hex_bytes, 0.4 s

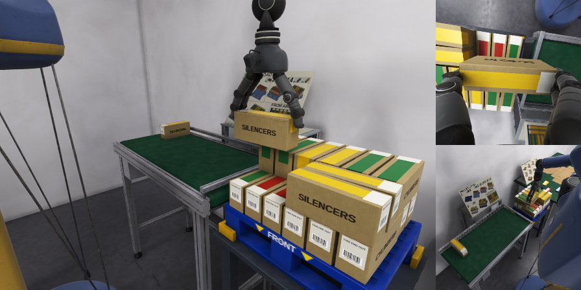R 122 118 626, 0 100 1, -69 -1 72, 152, tips 0 -97 173, 15 96 174, -15 96 174. Base. Camera 372, -1 30 96, 100 2 0

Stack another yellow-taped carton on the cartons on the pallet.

85E78B84E80E8188B1000800800800800800800800800800800800800
